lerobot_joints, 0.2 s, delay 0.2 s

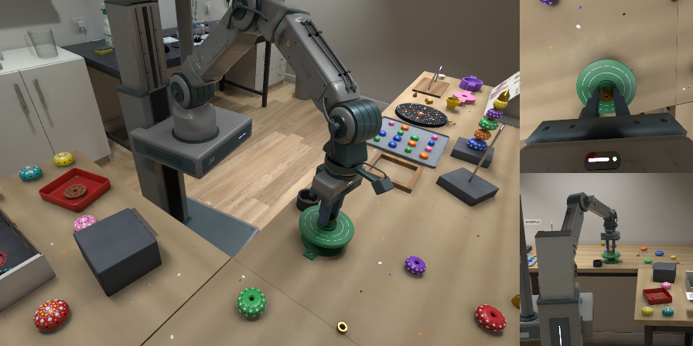R joints 14 41 -17 77 12 64 168, 611 -245 73, 0 0 -100, -34 -94 0, 24. Torso joints 452. Camera 675 -731 525, -35 72 -60, 88 47 6
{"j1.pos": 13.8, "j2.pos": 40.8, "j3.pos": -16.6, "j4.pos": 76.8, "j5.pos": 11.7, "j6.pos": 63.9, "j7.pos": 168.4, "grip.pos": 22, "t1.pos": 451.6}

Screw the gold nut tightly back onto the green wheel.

{"j1.pos": 14.0, "j2.pos": 40.6, "j3.pos": -16.4, "j4.pos": 77.0, "j5.pos": 11.8, "j6.pos": 63.7, "j7.pos": 168.0, "grip.pos": 36, "t1.pos": 451.7}
